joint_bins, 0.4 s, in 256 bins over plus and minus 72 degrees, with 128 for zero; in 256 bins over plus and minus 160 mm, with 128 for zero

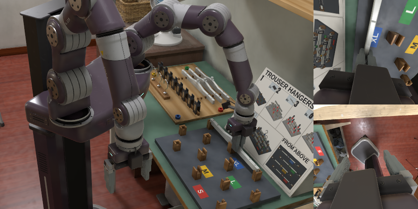R joints 20 6 24 127 0 24 11, 310 -278 211, 0 0 -100, -52 -85 0, 94. L joints 2 45 27 82 -1 25 -41, 485 209 66, 1 1 -100, -63 -77 -1, 10. Torso joints 765. Base. Camera 692 -936 931, -36 76 -53, 89 46 6

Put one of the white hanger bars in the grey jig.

128 128 128 128 128 128 128 255 128 128 128 128 128 128 127 62 128 128 128 128
